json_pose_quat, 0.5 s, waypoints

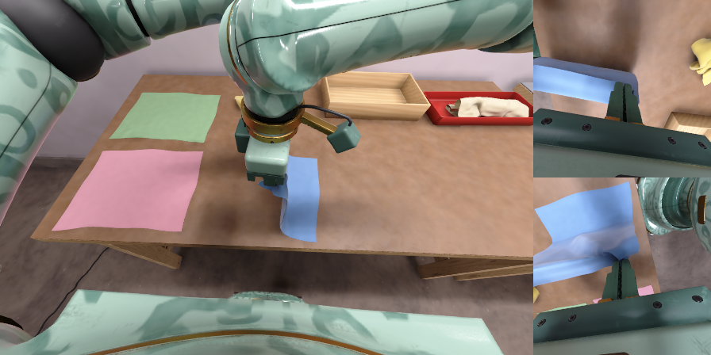R 348 9 202, 1 0 -100, -100 9 -1, 2. L 526 -1 201, -1 1 -100, 100 -8 -1, 2. Base. Camera 168 4 483, 54 3 -84, 6 -100 0
{"right": {"position": [0.348, 0.009, 0.202], "rotation": [0.006, -0.675, 0.738, -0.002], "gripper": 0.002}, "left": {"position": [0.526, -0.001, 0.201], "rotation": [0.005, -0.735, -0.678, 0.000], "gripper": 0.002}, "base": [0.000, 0.000, 0.000]}

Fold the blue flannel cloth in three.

{"right": {"position": [0.344, -0.030, 0.178], "rotation": [0.002, -0.674, 0.739, -0.001], "gripper": 0.003}, "left": {"position": [0.523, -0.041, 0.178], "rotation": [0.003, -0.734, -0.679, -0.001], "gripper": 0.003}}
